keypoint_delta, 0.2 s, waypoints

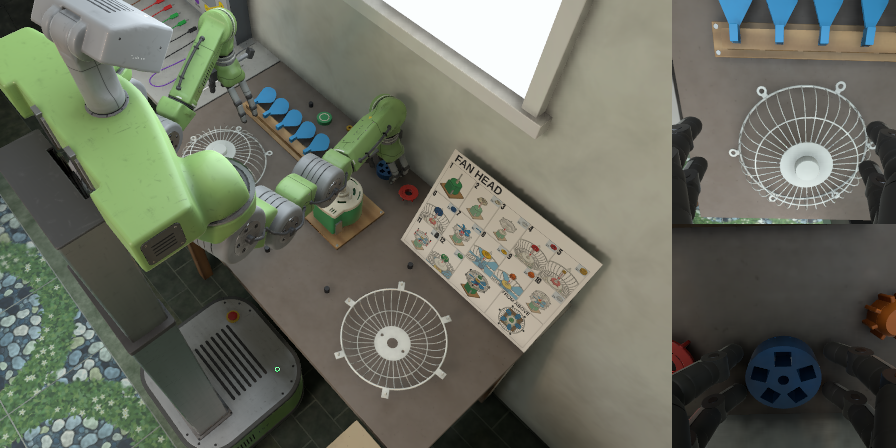R 147 1332 1034, 6 100 6, -66 0 75, 64, tips 19 -40 147, 18 40 147, -18 40 147, -18 -41 146. L -285 1183 1156, 0 100 0, 66 0 -75, 126, tips 18 74 147, 18 -74 147, -18 -74 147, -18 74 147. Base. Camera 1350, 0 84 54, 100 0 0

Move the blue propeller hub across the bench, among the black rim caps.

R500500500491500510509500490t500509500i500492500m500492500r500509501 L500500500500500500500500500
